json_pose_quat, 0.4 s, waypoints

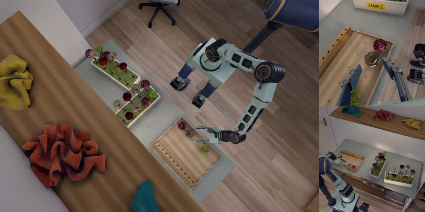R 464 253 102, 33 -47 -82, -82 -57 0, 69. Base. Camera 647 80 1260, -13 -12 -98, -66 75 0
{"arm": {"position": [0.464, 0.253, 0.102], "rotation": [0.138, 0.845, -0.441, 0.268], "gripper": 0.069}, "base": [0.000, 0.000, 0.000]}

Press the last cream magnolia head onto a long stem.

{"arm": {"position": [0.470, 0.245, 0.089]}}
